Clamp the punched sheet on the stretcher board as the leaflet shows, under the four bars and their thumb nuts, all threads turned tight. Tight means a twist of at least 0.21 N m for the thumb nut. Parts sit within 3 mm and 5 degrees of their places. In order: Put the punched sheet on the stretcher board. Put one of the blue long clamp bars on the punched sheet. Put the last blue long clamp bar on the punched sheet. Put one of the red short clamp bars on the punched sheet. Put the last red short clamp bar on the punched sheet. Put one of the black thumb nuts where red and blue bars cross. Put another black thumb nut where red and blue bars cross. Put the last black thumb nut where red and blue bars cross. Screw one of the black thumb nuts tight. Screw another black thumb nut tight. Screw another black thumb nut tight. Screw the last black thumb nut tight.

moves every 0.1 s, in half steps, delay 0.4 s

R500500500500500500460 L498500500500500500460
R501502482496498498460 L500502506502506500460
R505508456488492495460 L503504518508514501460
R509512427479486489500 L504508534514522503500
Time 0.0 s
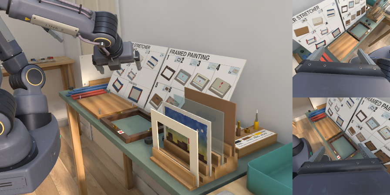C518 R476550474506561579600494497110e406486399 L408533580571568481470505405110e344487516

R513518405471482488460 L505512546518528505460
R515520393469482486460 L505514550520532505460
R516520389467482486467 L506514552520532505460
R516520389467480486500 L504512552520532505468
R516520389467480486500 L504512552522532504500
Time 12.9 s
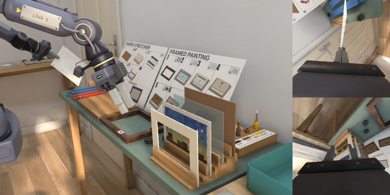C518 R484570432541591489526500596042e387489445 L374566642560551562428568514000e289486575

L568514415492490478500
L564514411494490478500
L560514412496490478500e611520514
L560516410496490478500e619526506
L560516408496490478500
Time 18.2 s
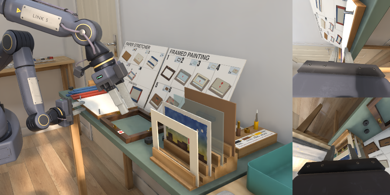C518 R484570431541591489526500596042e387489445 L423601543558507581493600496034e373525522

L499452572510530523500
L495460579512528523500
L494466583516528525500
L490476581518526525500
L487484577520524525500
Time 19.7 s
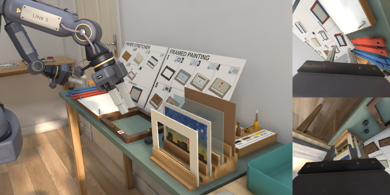C518 R484570432541591489526500596042e387489445 L415587594580544541440563549037e337490573

L473526550512520533500
L473526548510520533500
L473524548508518534500
L475522546508518536500
L477520542506516536500
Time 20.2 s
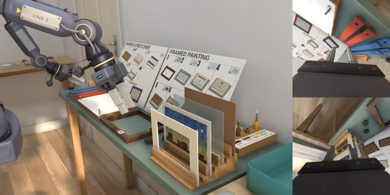C518 R484570432541591489526500596042e387489445 L409594607572561533436538567037e330489579

L479518542504516536500
L483514539502516536500
L486510535500516536500
L490506527498514530500
L493502519498510524500
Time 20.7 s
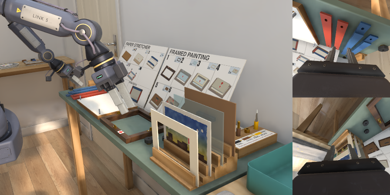C518 R484570432541591489526500596042e387489445 L403600619555579528440514579037e330490582

L495500510499506514500
hold
hold
hold
hold
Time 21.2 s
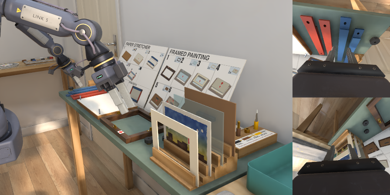C518 R484570432541591489526500596042e387489445 L402601625536590522447500585037e333492584

hold
hold
L498500502
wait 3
L504508502
L508520505
L511526507
L508526505
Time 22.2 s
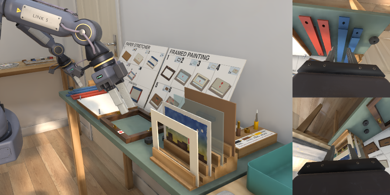C518 R484570432541591489526500596042e387489445 L401602626536590522447500585037e333492584

L508526505
L509524507
L506520506
L504514504
L502506502
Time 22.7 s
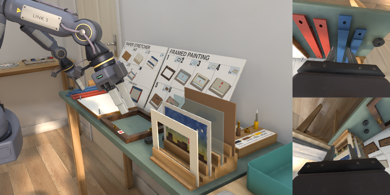C518 R484570432541591489526500596042e387489445 L404608627536590522447500585037e339496587

hold
hold
L498500500500500500464
hold
hold
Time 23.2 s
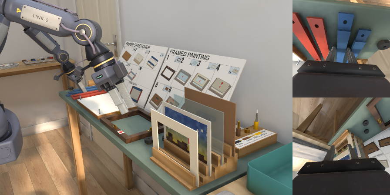C518 R484570432541591489526500596042e387489445 L406611628536590522447500585037e342498588

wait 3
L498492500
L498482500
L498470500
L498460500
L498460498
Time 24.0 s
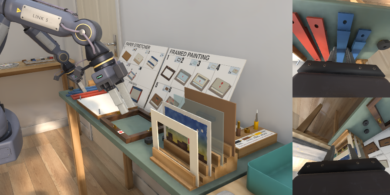C518 R484570432541591489526500596042e387489445 L406611628536590522447500585028e341498588

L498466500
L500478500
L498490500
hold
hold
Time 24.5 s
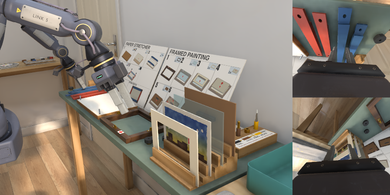C518 R484570432541591489526500596042e387489445 L406603628536590522447500585025e337494585

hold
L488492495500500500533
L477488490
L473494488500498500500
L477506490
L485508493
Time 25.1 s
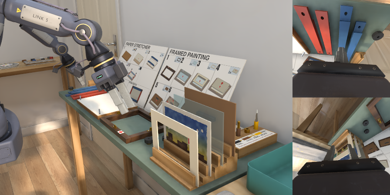C518 R484570432541591489526500596042e387489445 L406601628536590522447500585000e335494585

hold
hold
hold
hold
hold
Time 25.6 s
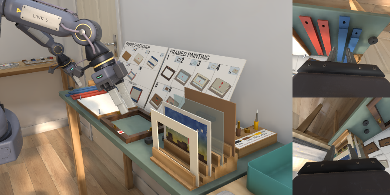C518 R484570432541591489526500596042e387489445 L401601626536591523447500585033e333492583

L502510504
L506520506
L509528507500502500500
L511528507
L509526507
L508522505
L506520504
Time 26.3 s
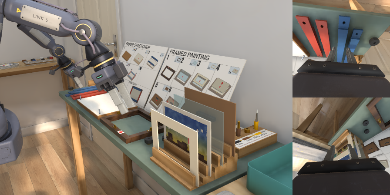C518 R484570432541591489526500596042e387489445 L402605627536591523447500585033e336494585

L504516504
hold
hold
L498498500
L498500500500500500467
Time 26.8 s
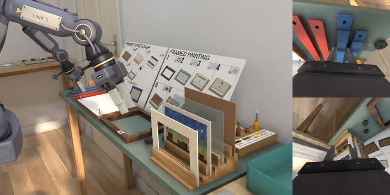C518 R484570432541591489526500596042e387489445 L405611628536591522447500585033e341498588

hold
L498498500
hold
hold
hold
L498492500
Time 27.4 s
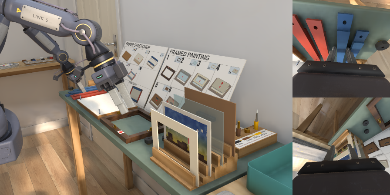C518 R484570432541591489526500596042e387489445 L405611628536591522447500585033e341498588

L498482500
L500470500
L500462500
L498460500
L498466500
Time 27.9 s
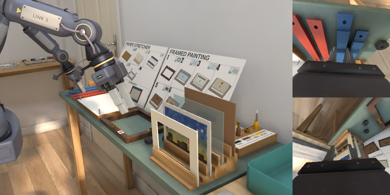C518 R484570432541591489526500596042e387489445 L405610628536591522447500585028e340497588

L498476500
hold
hold
hold
L482476501504504496500
